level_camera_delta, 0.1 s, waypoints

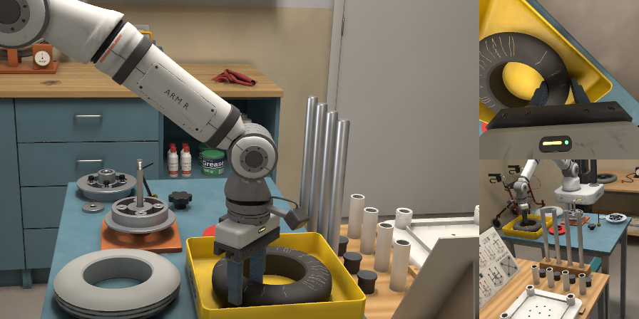R 28 492 891, 0 100 0, -57 0 -82, 46. Base. Camera 534, 1 30 95, 100 -4 0

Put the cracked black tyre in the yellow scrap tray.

R500501500500500500508 B500500500
